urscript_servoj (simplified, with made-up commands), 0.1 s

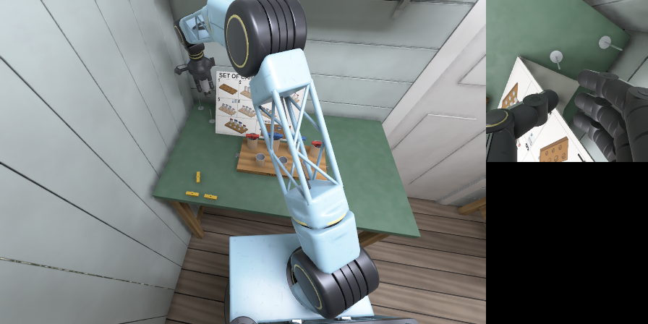R joints -23 42 5 70 -13 60 17, 841 335 179, 18 -5 -98, 95 25 16, 20, tips 0 -23 176, 30 21 178, 0 20 178, -30 20 178. Torso joints 451. Base. Camera 13 200 746, 58 -3 -82, -5 -100 0
servoj([-0.3943, 0.7376, 0.0918, 1.2221, -0.2187, 1.0524, 0.3037])
rq_move(222)
set_thumb([0.000, -0.023, 0.176])
set_index([0.030, 0.021, 0.178])
set_middle([0.000, 0.020, 0.178])
set_ring([-0.030, 0.020, 0.178])
set_torso([0.451])
set_base([0.000, 0.000, 0.0000])

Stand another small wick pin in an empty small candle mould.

servoj([-0.3959, 0.7563, 0.0875, 1.2450, -0.2221, 1.0083, 0.3115])
set_thumb([0.000, -0.023, 0.175])
set_base([0.000, 0.000, -0.0001])
